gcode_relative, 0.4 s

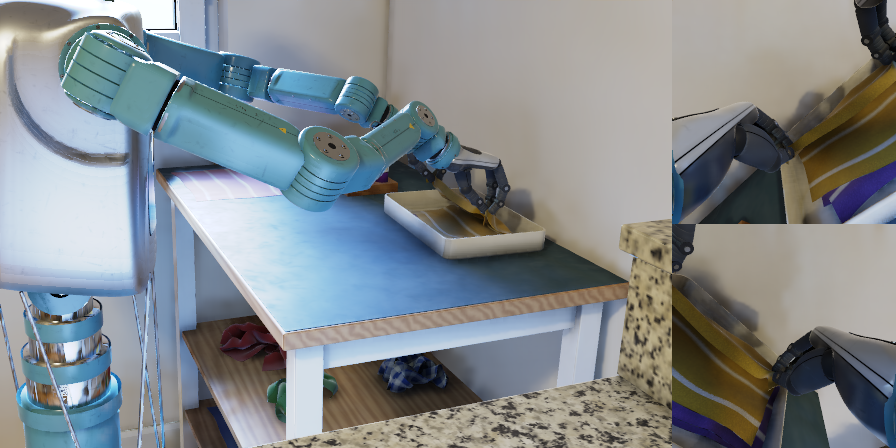R 727 -83 77, 31 1 -95, 95 2 31, 0, tips 16 44 122, 23 54 125, 4 53 123. L 709 115 84, 30 1 -95, -95 -2 -30, 0, tips 16 -45 121, 20 -58 125, 4 -55 123. Base. Camera 28 -1383 508, 29 91 -31, 95 -30 2

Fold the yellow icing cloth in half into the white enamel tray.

T1 G91 G1 X-13.4 Y-0.4 Z-11.4 A-0.2 B5.5 C0.0 S0.0
T2 G91 G1 X-12.7 Y-0.1 Z-11.4 A-0.3 B5.0 C0.0 S0.0
